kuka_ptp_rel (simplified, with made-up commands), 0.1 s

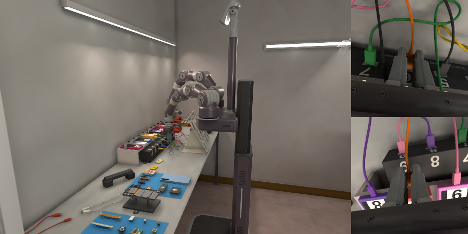R joints 24 43 33 75 0 29 -22, 458 -365 928, 0 0 -100, 2 100 0, 12. L joints -46 74 17 44 1 44 45, 423 -193 857, -1 -1 -100, 1 100 -1, 14. Torso joints 824. Base. Camera -115 1484 1408, 27 -94 -20, -96 -28 -1

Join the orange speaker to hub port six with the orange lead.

R: GRIP(0.0)
L: PTP_REL {A1 0.10, A2 -0.09, A3 0.07, A4 0.08, A5 0.01, A6 -0.06, A7 -0.11}
L: GRIP(0.0)
